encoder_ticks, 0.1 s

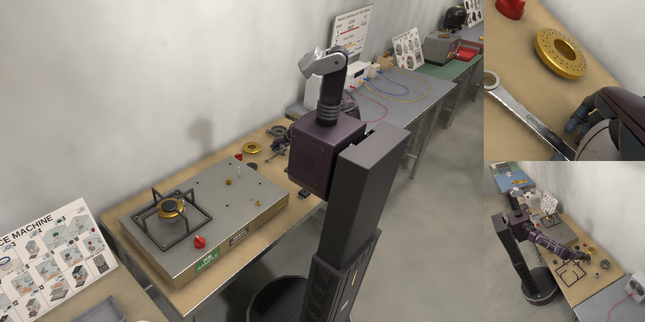R joints 66 61 -116 80 24 -14 76, 490 -356 1, 0 1 -100, 100 7 0, 14, tips 14 21 91, 14 58 92, 5 37 63, -8 34 56, -18 33 50. Torso joints 746. Base. Camera -375 757 1030, 56 -56 -61, -70 -71 0
2802,2738,726,2953,2324,1891,2916,14,14,21,91,14,58,92,5,37,63,-8,34,56,-18,33,50,746,0,0,2048

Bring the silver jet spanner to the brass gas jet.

2783,2731,742,2939,2312,1895,2922,14,14,21,90,14,58,91,5,37,63,-8,33,55,-18,33,50,746,0,0,2048
